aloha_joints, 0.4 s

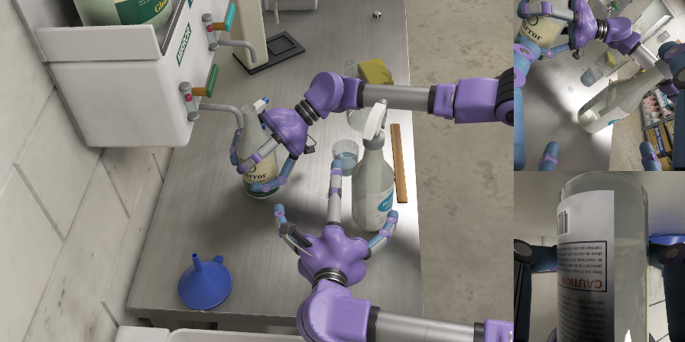R joints 52 22 31 -120 56 46, 919 -419 93, 81 42 -41, -6 76 64, 60, tips 0 -53 177, 53 3 178, 2 26 172, -19 0 173. L joints 57 -17 28 96 -96 115, 714 -212 165, -9 -97 -24, -7 -24 97, 195, tips 0 110 179, 110 0 179, 0 -110 179, -110 0 179. Camera 728 506 1093, 11 -67 -73, -99 -3 -13
[0.994, -0.291, 0.490, 1.679, -1.672, 2.004, 1.00, 0.000, 0.110, 0.179, 0.110, 0.000, 0.179, 0.000, -0.110, 0.179, -0.110, 0.000, 0.179, 0.905, 0.382, 0.542, -2.099, 0.982, 0.808, 0.31, 0.000, -0.053, 0.177, 0.053, 0.003, 0.178, 0.002, 0.026, 0.172, -0.019, 0.000, 0.173]

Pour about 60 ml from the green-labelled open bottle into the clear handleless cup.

[0.994, -0.291, 0.489, 1.679, -1.671, 2.003, 1.00, 0.000, 0.110, 0.179, 0.110, 0.000, 0.179, 0.000, -0.110, 0.179, -0.110, 0.000, 0.179, 0.906, 0.382, 0.540, -2.094, 0.981, 0.805, 0.29, 0.000, -0.053, 0.177, 0.052, 0.003, 0.178, 0.002, 0.027, 0.172, -0.019, 0.000, 0.173]
